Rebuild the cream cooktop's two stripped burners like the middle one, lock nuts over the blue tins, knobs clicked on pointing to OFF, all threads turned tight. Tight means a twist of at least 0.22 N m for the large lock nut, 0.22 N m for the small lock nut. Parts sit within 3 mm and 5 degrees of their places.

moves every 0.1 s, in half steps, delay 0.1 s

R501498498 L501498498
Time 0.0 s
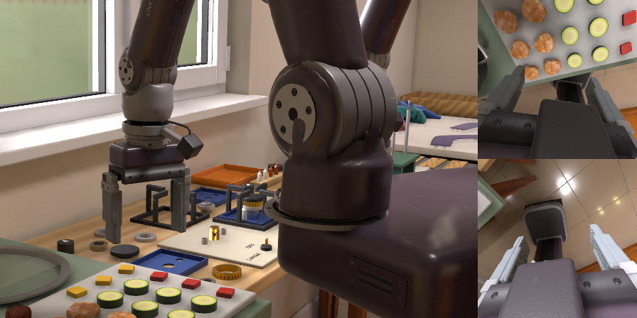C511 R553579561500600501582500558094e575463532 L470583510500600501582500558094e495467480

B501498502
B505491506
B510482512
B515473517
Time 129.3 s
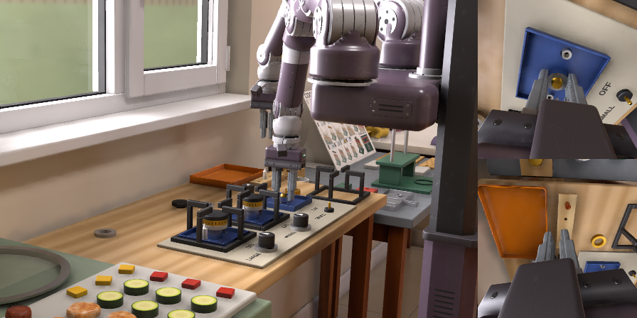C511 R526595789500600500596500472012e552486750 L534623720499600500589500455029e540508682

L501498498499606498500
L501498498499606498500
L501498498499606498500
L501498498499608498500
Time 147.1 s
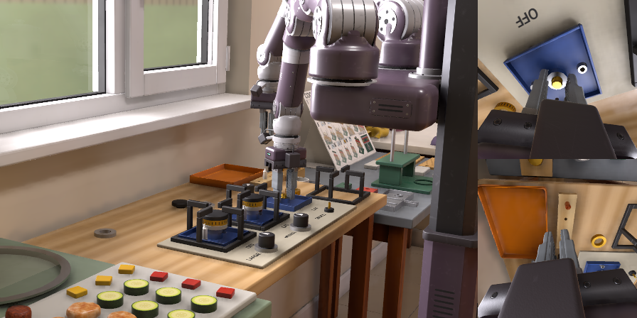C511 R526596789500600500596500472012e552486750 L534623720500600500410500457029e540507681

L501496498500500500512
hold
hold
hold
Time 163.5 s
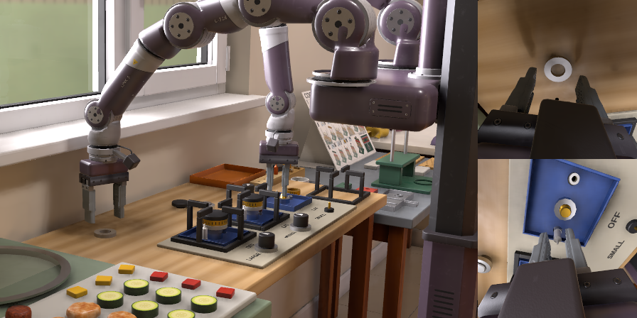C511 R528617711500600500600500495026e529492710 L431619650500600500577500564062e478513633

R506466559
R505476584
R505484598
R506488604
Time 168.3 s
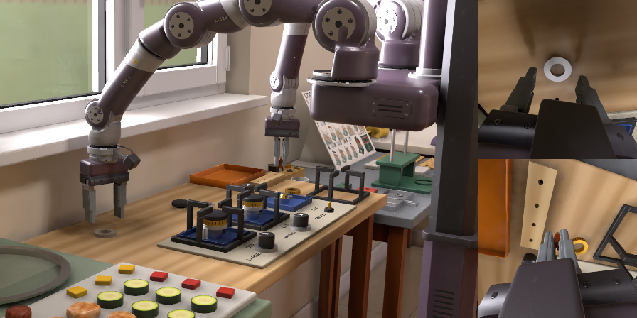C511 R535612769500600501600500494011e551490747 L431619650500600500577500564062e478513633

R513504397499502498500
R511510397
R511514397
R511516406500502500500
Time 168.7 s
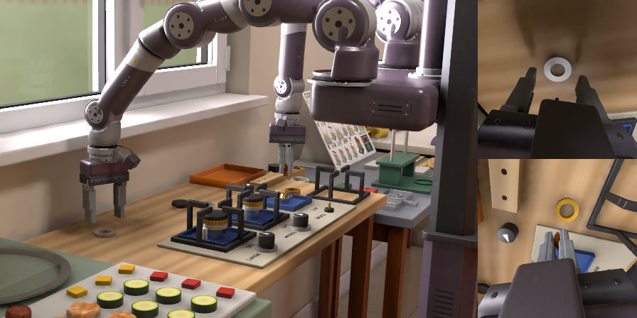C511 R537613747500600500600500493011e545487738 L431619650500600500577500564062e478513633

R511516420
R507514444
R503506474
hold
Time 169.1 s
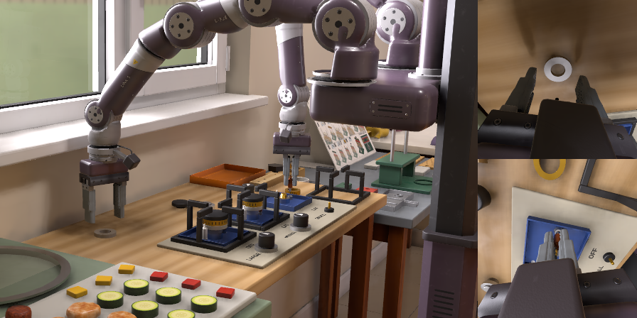C511 R538616730500600501600500492011e538490728 L431619650500600500577500564062e478513633

R502500501
hold
hold
R501502498
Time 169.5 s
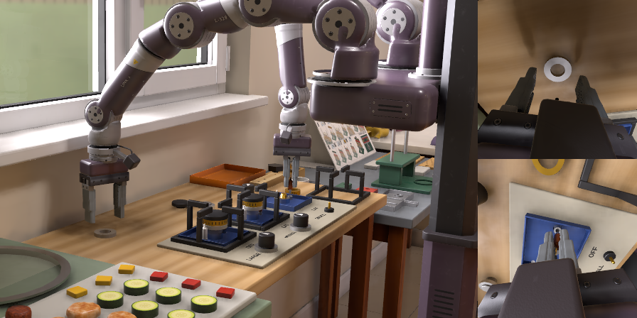C511 R538617729500600500600500492011e538490728 L431619650500600500577500564062e478513633

R501508498
R502512499
R502516499
R502516499
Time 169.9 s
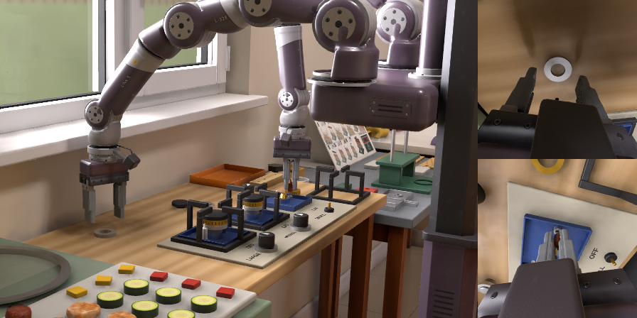C511 R538619729500600500600500492011e538492728 L431619650500600500577500564062e478513633

R502514499
hold
hold
hold
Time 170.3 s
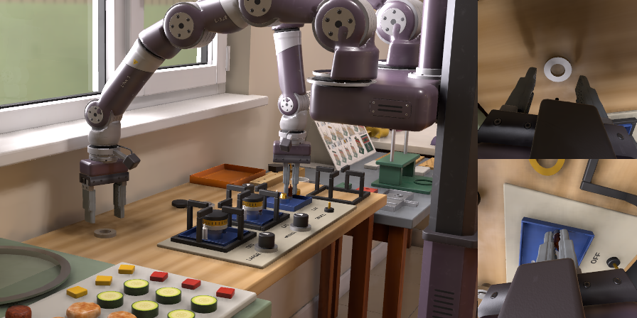C511 R538621729500600500600500492011e537495729 L431619650500600500577500564062e478513633

hold
hold
R502500499
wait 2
R502500499500500500540
R502500499500500500540
R502498499500500500540
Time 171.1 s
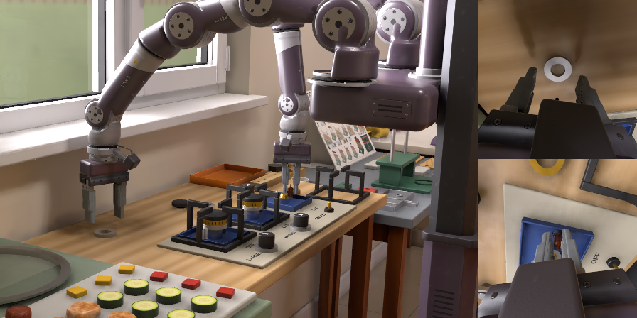C511 R538622729500600500600500492032e537495729 L431619650500600500577500564062e478513633

hold
R502494499
R502476499
R497456497
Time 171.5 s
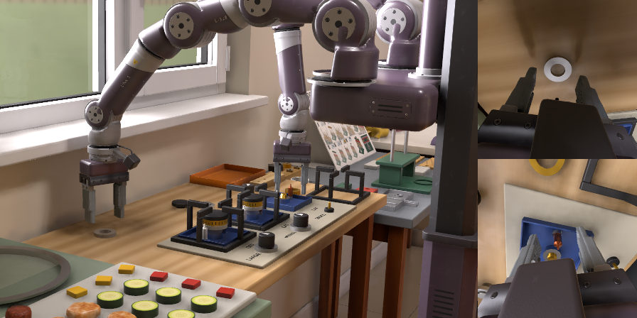C511 R539621729500600500600500492056e538494729 L431619650500600500577500564062e478513633

R478454487
R456464475
R431476461
R412486454
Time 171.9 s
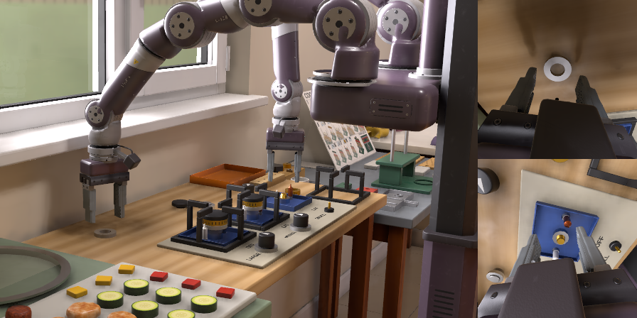C511 R532612725500600500600500492056e536486724 L431619650500600500577500564062e478513633

R407494451
R407498451
R406502452
R407508451
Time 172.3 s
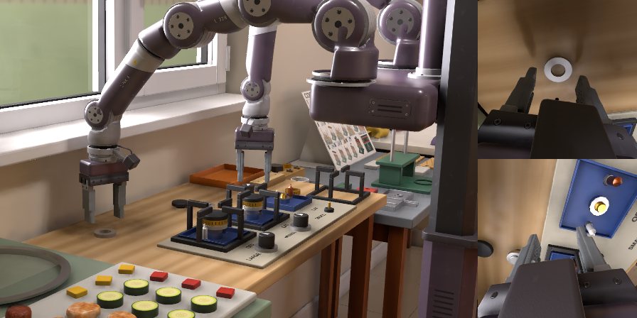C511 R511611715501600500600499492056e528486711 L431619650500600500577500564062e478513633

R409516450
R410522452
R422522457
R438518465
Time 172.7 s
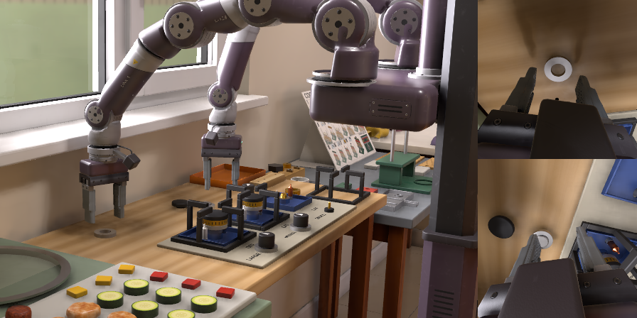C511 R491615705501600500600499492056e522494700 L431619650500600500577500564062e478513633

R466510481
hold
R501500502
hold
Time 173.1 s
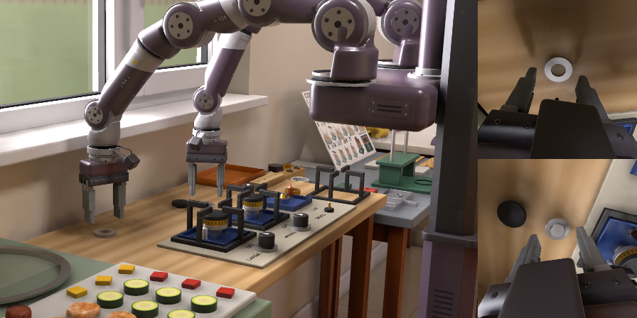C511 R485616701501600500600499492056e520499697 L431619650500600500577500564062e478513633

R502502501
R502516501
R503532503
R503538503
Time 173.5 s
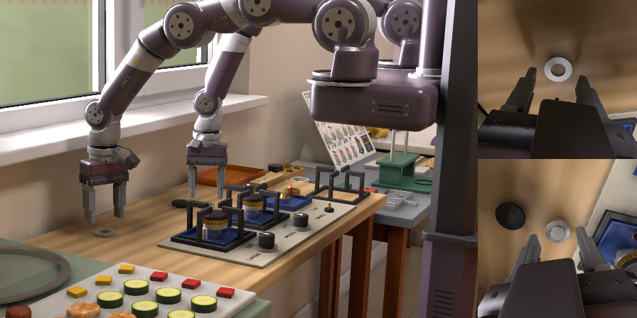C511 R485619701500600500600500492056e520501697 L431619650500600500577500564062e478513633

R502534501
R502520499
hold
hold
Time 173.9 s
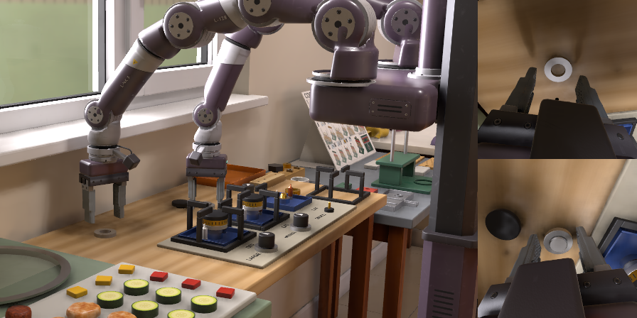C511 R485625702500600500600500492056e519508697 L431619650500600500577500564062e478513633

hold
R502498501
hold
R503498503
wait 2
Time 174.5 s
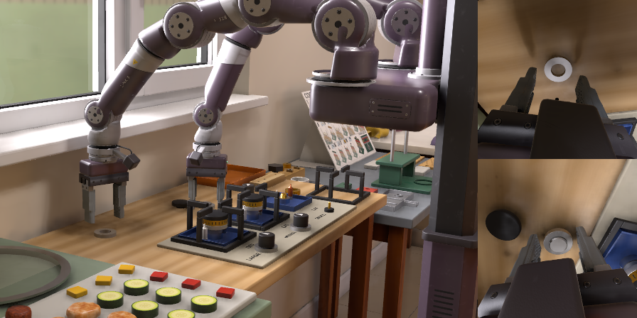C511 R485625702500600500600500492056e519508697 L431619650500600500577500564062e478513633

hold
R502498499500500500460
R502498499500500500460
R502498501500500500460
hold
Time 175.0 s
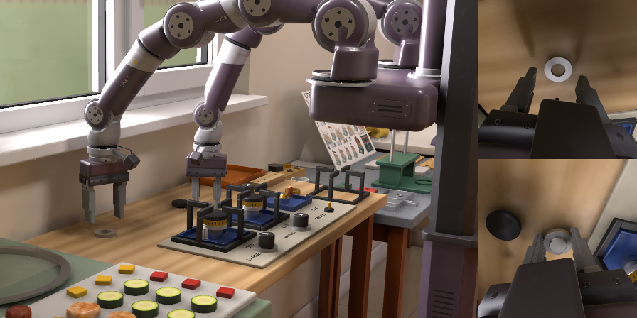C511 R485625702500600500600500492040e519508697 L431619650500600500577500564062e478513633

R511488503
R525472508501498502500
R547462518500496500500
R570462528500494500500
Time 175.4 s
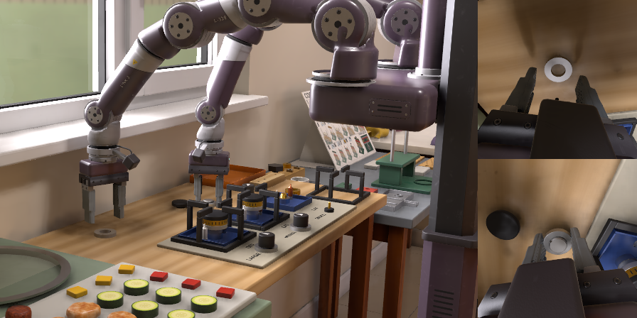C511 R487623703500600500600500493040e520504698 L431619650500600500577500564062e478513633

R586468534500494500500
R591474537499494498500
R591476537499492498500
R591476537501492498500
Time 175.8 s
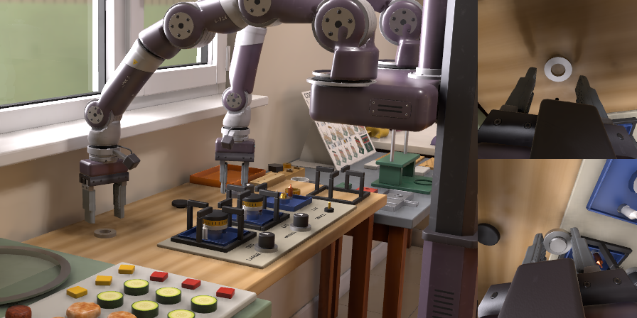C511 R504616709499600500600501497040e524492704 L431619650500600500577500564062e478513633

R593482534501492498500
R593490534499492498500
R586502534500492500500
R571514530500494500500
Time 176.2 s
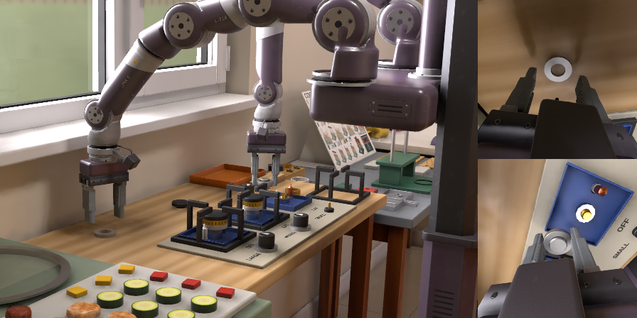C511 R523613717500600500600500503040e531486713 L431619650500600500577500564062e478513633

R547516520
R522510506
R506502500
hold
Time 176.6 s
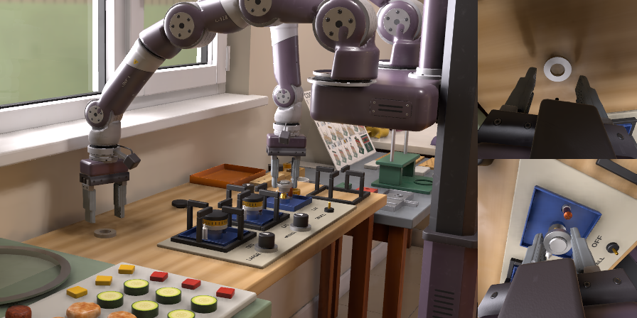C511 R534616721500600500600500506040e535489720 L431619650500600500577500564062e478513633

Re481500505
hold
hold
hold
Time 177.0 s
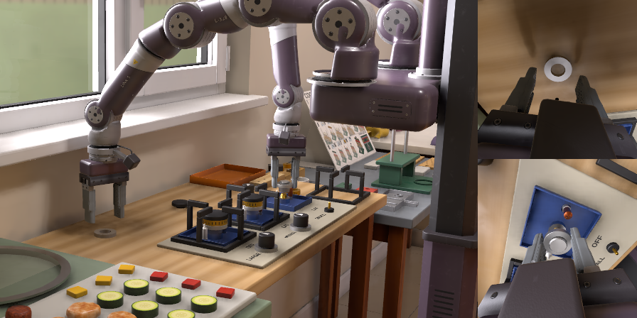C511 R534616721500600500600500506040e534489720 L431619650500600500577500564062e478513633

hold
hold
R501498498
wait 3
R502502499
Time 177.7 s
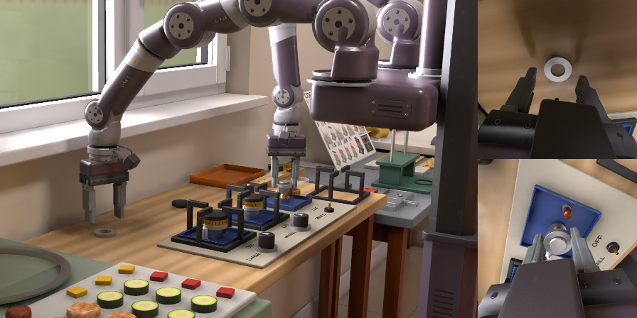C511 R534616721500600500600500506040e534489720 L431619650500600500577500564062e478513633

R502508499500498500500
R502518499
R502524499
R502516499
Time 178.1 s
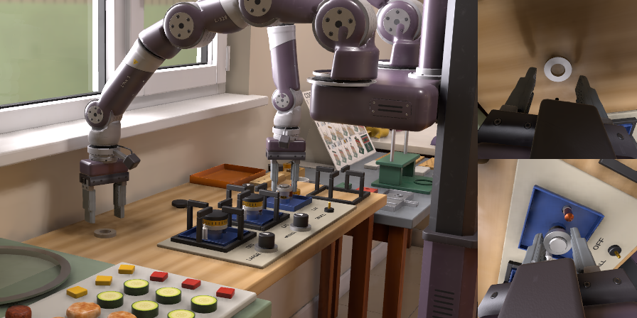C511 R534619721500600500600500507040e534491720 L431619650500600500577500564062e478513633

hold
hold
R502500499500500500516
hold
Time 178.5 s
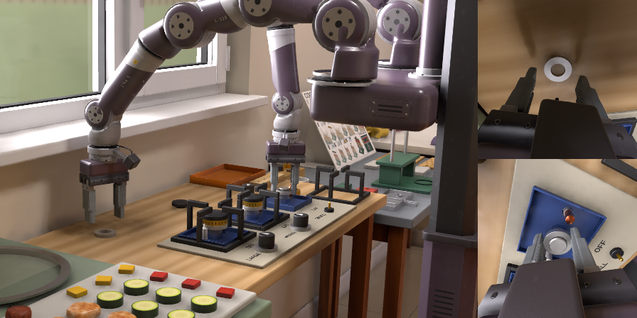C511 R533620721500600500600500507041e533493720 L431619650500600500577500564062e478513633

hold
hold
R502496499
R502478501
R505462509
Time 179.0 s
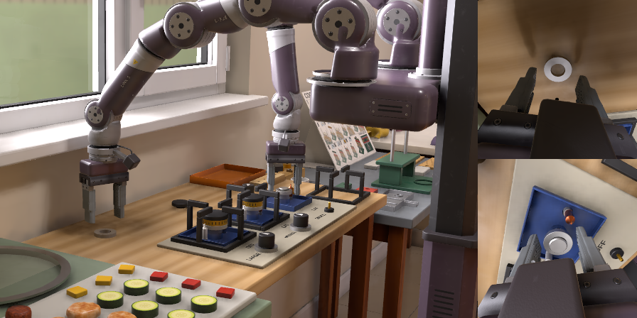C511 R533620721500600500600500507056e533493720 L431619650500600500577500564062e478513633

R511466532
R516482556
R520496578
R523506589e534508571
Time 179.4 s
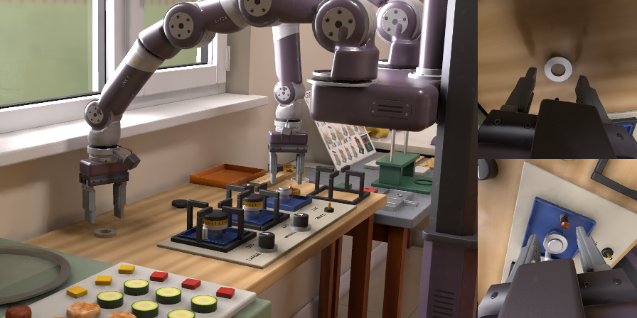C511 R535614727500600500600500507056e538487725 L431619650500600500577500564062e478513633

R525514591
R522520587
R520522573
R516518558
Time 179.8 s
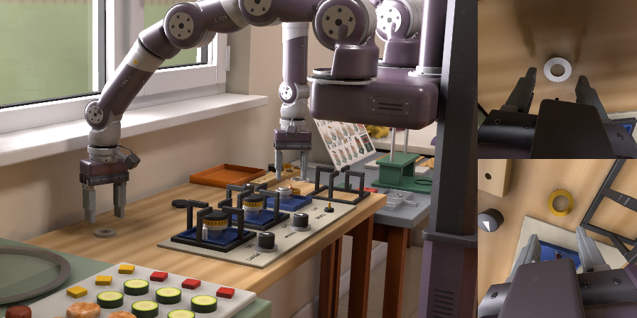C511 R541617747500600500600500507056e546490740 L431619650500600500577500564062e478513633

R509510533
R501502512
hold
hold
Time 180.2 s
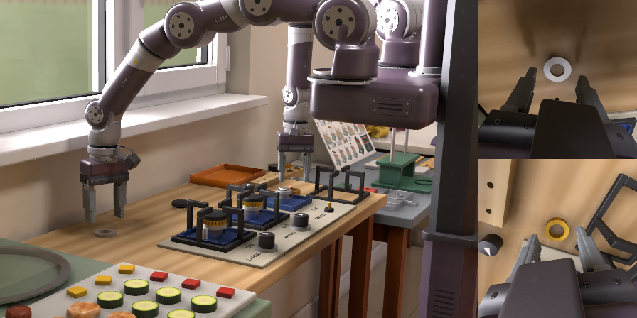C511 R543619755500600500600500507056e550493745 L431619650500600500577500564062e478513633

hold
R500516500
R500532500
R501538498
